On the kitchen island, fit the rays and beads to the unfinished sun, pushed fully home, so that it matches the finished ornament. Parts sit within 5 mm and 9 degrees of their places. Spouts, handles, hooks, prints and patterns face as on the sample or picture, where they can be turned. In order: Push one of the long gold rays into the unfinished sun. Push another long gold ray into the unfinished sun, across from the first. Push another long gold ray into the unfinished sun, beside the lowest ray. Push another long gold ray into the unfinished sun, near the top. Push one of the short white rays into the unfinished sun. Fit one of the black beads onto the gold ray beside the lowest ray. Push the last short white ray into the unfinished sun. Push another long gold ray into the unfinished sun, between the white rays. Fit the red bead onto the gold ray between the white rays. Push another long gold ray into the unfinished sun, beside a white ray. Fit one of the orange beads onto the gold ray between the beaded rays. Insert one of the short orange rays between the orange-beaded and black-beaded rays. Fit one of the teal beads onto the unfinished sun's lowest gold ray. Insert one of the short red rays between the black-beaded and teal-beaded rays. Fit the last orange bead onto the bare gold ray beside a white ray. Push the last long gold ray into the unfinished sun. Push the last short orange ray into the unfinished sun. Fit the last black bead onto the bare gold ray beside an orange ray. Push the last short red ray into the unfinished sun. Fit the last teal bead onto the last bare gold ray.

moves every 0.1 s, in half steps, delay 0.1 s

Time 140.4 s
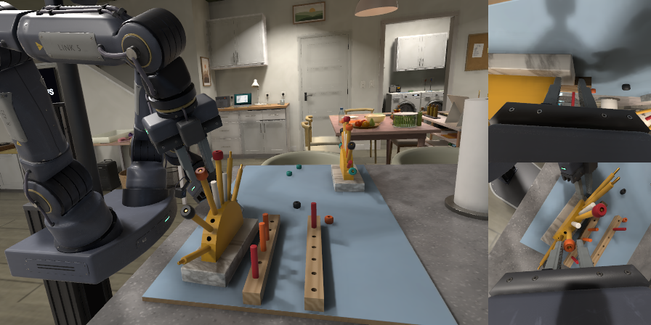C514 R481538381512591539587471540025e401474386 L493580426564568465546502589030e434476487

R518470500496502502500
R540486514491504504500
R561516517484508508500
R574542516477512509500
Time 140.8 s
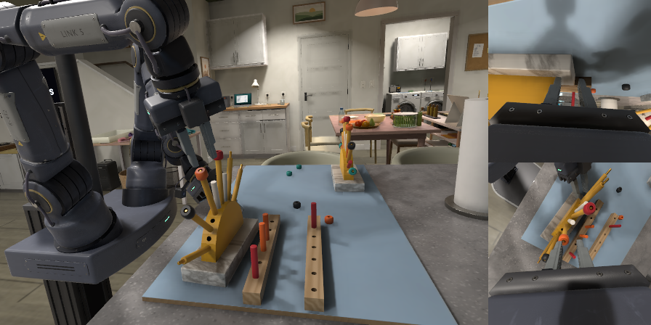C514 R484532381511593536588474540025e404475386 L493580426564568465546502589030e434476487

R574568516474514510500
R562582515472514511500
R553592519470514512500
R542590524471514509500
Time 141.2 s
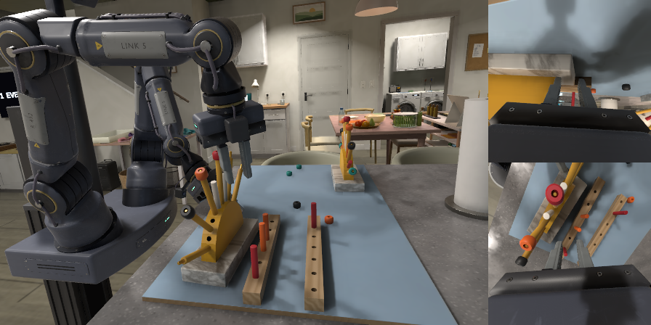C514 R499545384506598518593488535025e419479388 L493580426564568465546502589030e434476487

R530580526477510507500
R520564524485506505500
R511546515493504503500
R506534508
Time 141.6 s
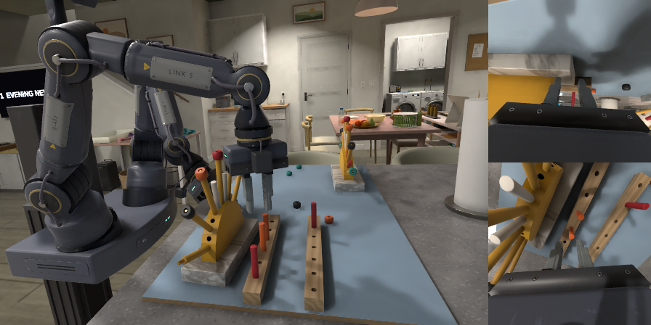C514 R506561388501600502596499529025e431482393 L493580426564568465546502589030e434476487

R502516504
hold
hold
hold
hold
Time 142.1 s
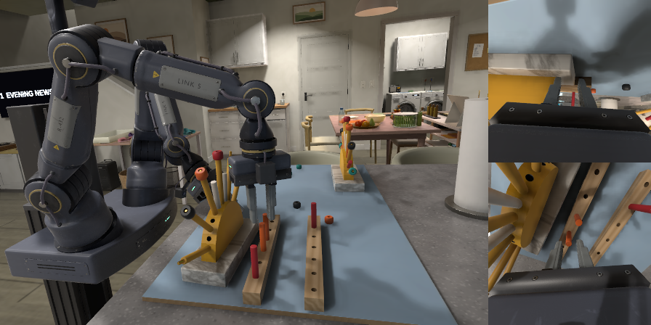C514 R507567390500600500596500528025e433484393 L493580426564568465546502589030e434476487

R497500499
hold
hold
R498498501
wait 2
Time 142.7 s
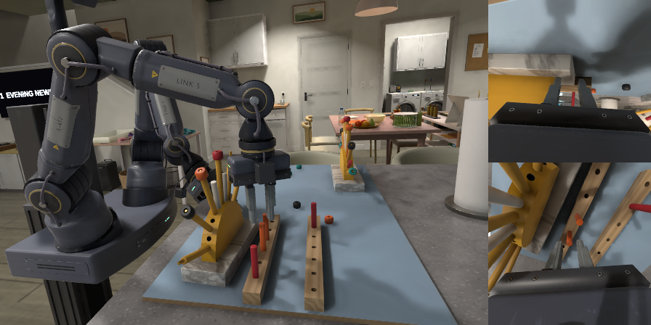C514 R507567389500600500596500528025e433483393 L493580426564568465546502589030e434476487

R498514501
R498530501
R500536500
R500532500499500498500
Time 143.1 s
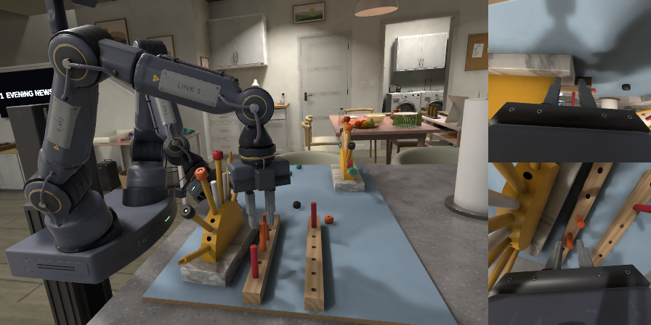C514 R507570389500600500596500528025e434484393 L493580426564568465546502589030e434476487

R500524500
R498516501
hold
hold
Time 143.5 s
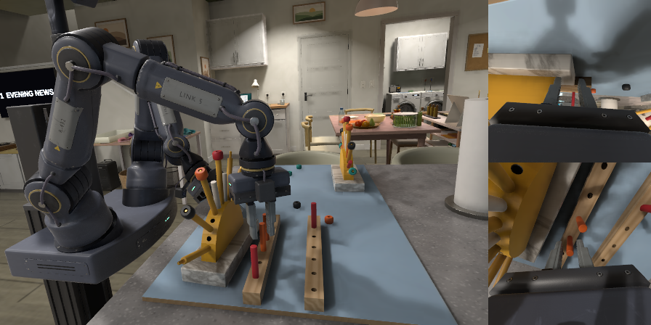C514 R507575389500600500596500528025e435485393 L493580426564568465546502589030e434476487

R501500502
hold
R501500502500500500475
hold
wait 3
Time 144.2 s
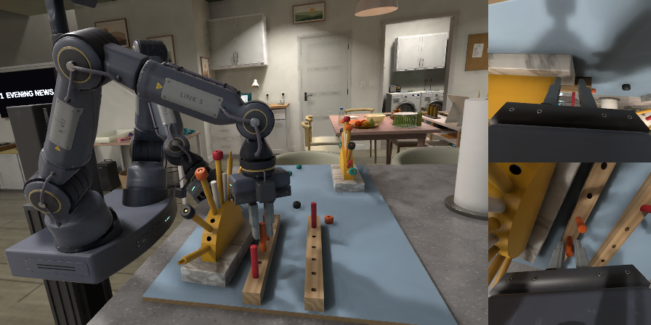C514 R507575389500600500596500528016e435485393 L493580426564568465546502589030e434476487

hold
R498496501
R498480501
R498460501
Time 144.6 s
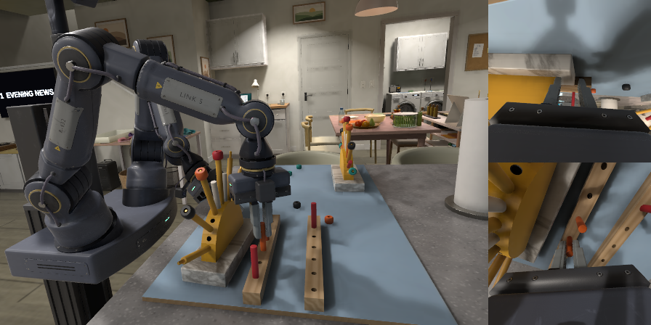C514 R507575389500600500596500528011e435485393 L493580426564568465546502589030e434476487

R498436501502500499500
R493420499506500499500
R481424493516502497500
R470440483526504494500
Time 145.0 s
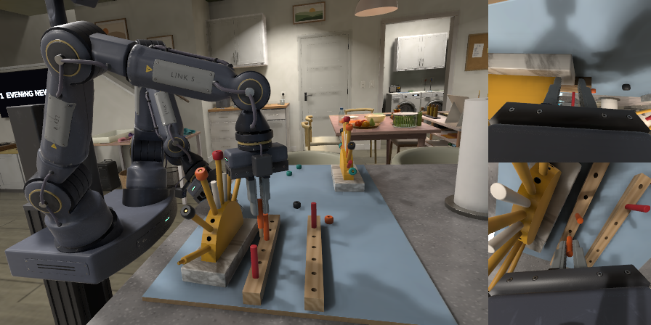C514 R506561389501600503596498528011e431482393 L493580426564568465546502589030e434476487

R458450473531504492500
R450456464535502490500
R443462459538504491500
R438472459538504491500
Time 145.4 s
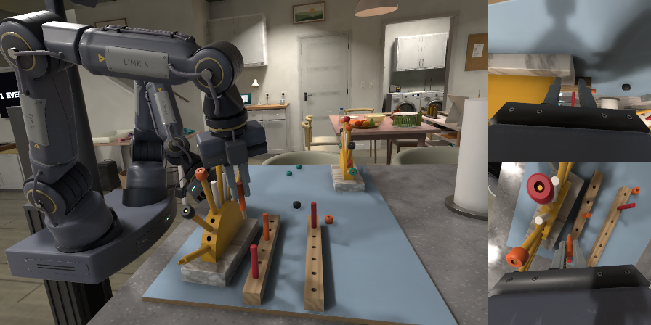C514 R496550383509596527596485523011e419479387 L493580426564568465546502589030e434476487

R436482464538504491500
R435490471536504492500
R450506493528502493500
R468522511518500496500
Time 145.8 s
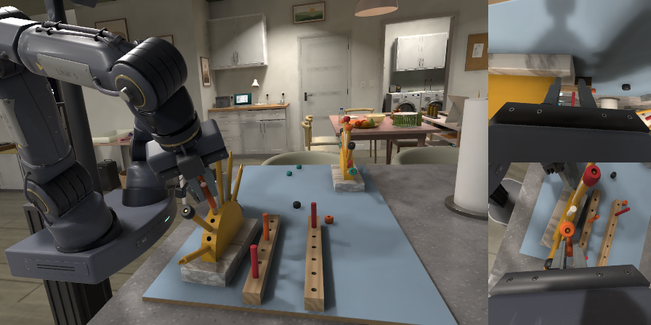C514 R483547376516585551595473514011e407478382 L493580426564568465546502589030e434476487

R485528520510500498500
R498524519
R503514512
hold
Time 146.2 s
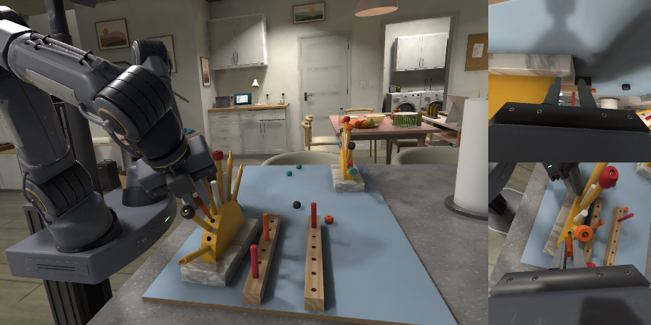C514 R480552379518581556595470513011e405477381 L493580426564568465546502589030e434476487

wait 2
R501502502
R502504504
R503508505
R502508508
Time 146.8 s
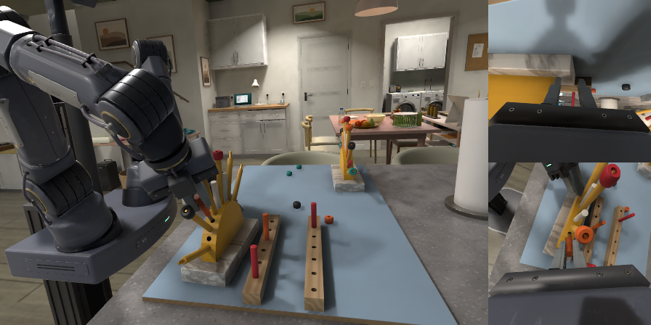C514 R480553380518581556595470513011e405478381 L493580426564568465546502589030e434476487

R502508508
R503508507
R503510507
R502512510
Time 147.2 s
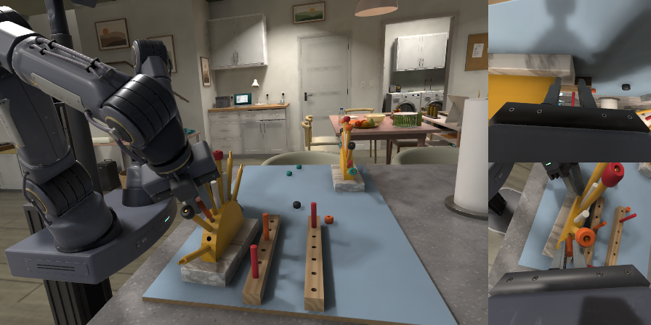C514 R480554381518581556595470513011e406478381 L493580426564568465546502589030e434476487

R504516513
R505520515
R506524517
R508528521
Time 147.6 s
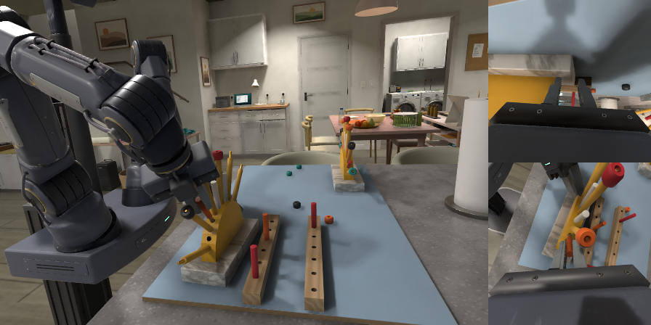C514 R480554381518581556595470512011e406478381 L493580426564568465546502589029e434476486

R507532523
R508534525
R508534525
R508532525
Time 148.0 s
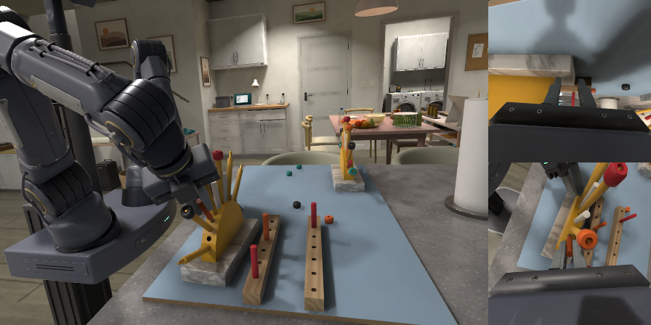C514 R481556382519581556594469512011e406478381 L493580426564568465546502589030e434476487

R508532525
R508532525
R508532525
R508532525
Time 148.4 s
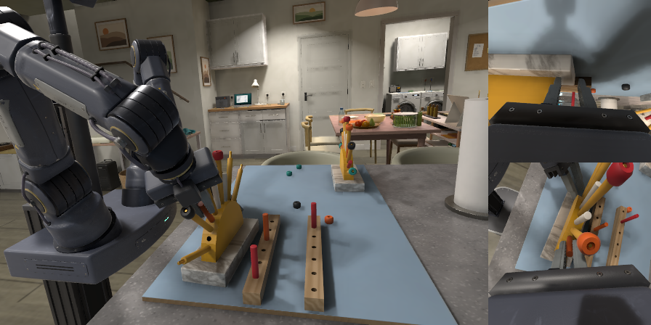C514 R481557383519581556594469512011e406478381 L493580427564568465546502589030e434476487

R508530525
R504500503500500500500
R504500503501500502500
hold
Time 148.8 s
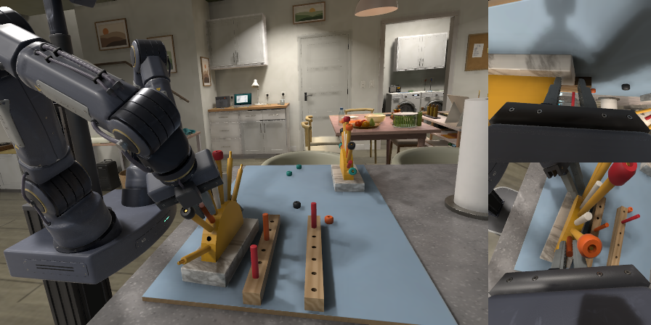C514 R481558383519581556594470512011e406478381 L493580426564568465546502589030e434476487

hold
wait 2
R501498502500500500500
R500494500
R499494498
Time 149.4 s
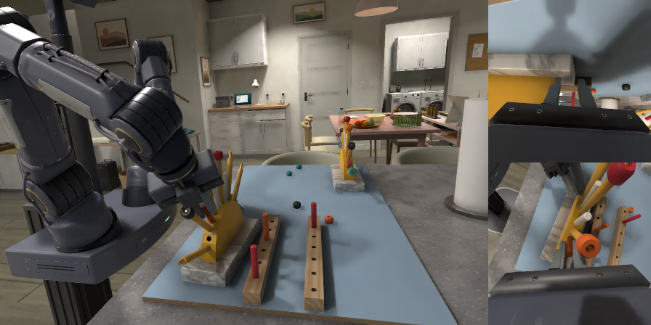C514 R481558383518581556595471512011e407478381 L493580426564568465546502589030e434476487

hold
hold
L498518505
L497508504
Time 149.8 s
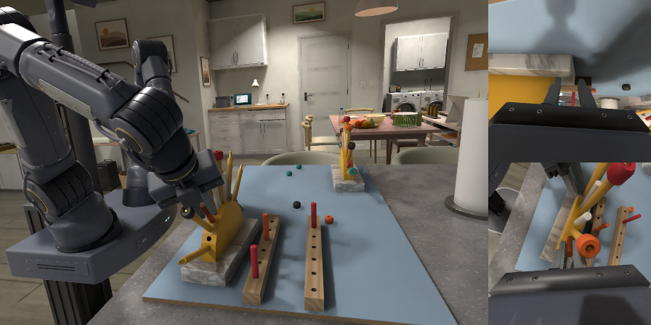C514 R481558383518581556595471512011e407478381 L493580426564568465546502589030e434476487

L499506503
hold
hold
R496498502500500500500
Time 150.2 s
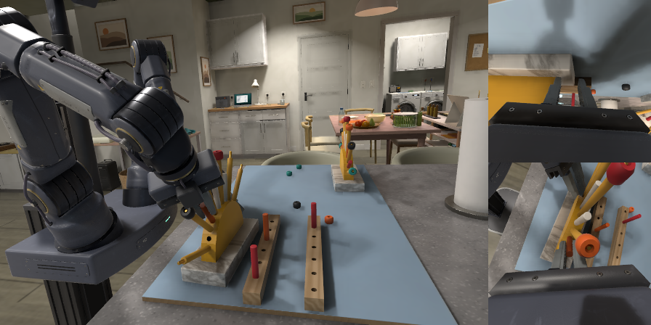C514 R481558383517581556595471513011e406478381 L493580426563570466546501589030e433476487

hold
hold
hold
R499498503
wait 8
R498496501500500500527 L493498508
R499494498 L487488515
L482478522
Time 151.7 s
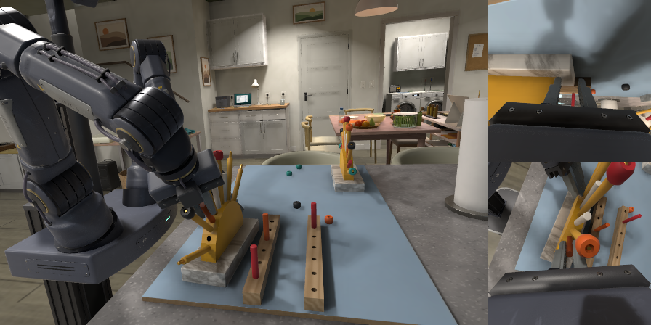C514 R481558383517581556595471512011e406478381 L493580427563570467546501589030e433476487

L480472527
R496498502 L481468535501500502500
R496496500 L486468540502500504500
R494484492 L490470540503500505500
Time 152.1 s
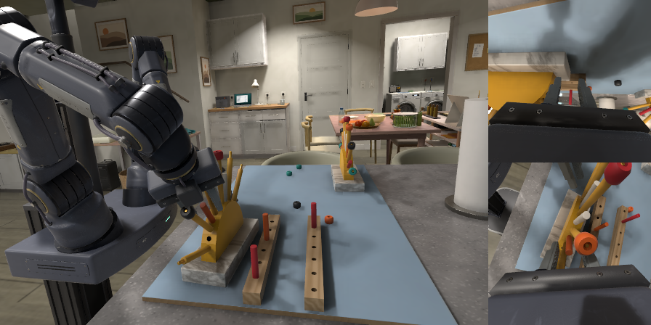C514 R481558383517581556595471512038e406478381 L489574432562571467546500589030e430472495

R493466481 L492474539503500507500
R491442467 L494476543503500507500
R491422462 L496480546505500506500
R498410472499498498500 L496484553506498508500
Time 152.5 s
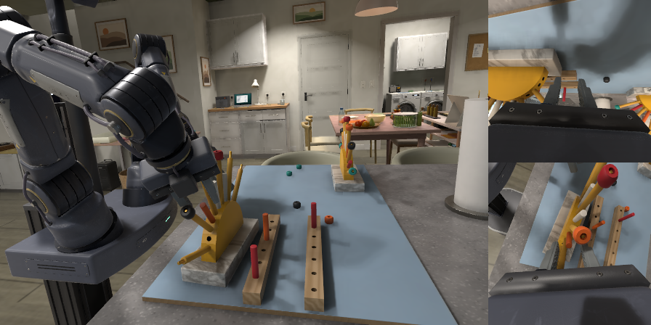C514 R480550378517581556595471512038e405477381 L488569441559574469546500589030e428469508

R506408490498496496500 L495488555504500509500
R519416522495492494500 L496490562504500509500
R530430550490488489500 L495492564504500509500
R538448575486482485500 L494498567505500511500
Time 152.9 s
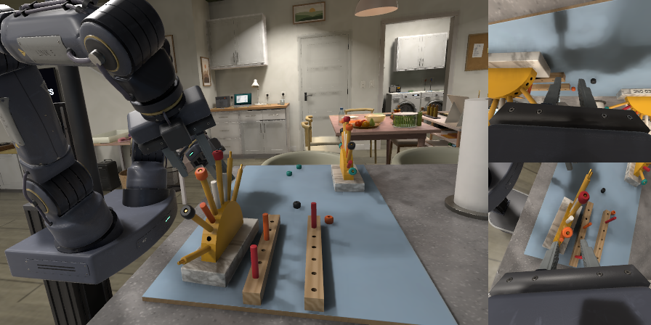C514 R482531376518582555594469516038e404476383 L487566452554579472546500589030e428468522

R541462591482478480500 L494500567505500511500
R540478603481478478500 L494500567505500511500
R537490602482478480500 L495500564504500509500
R537500606481476478500 L497500563506500508500
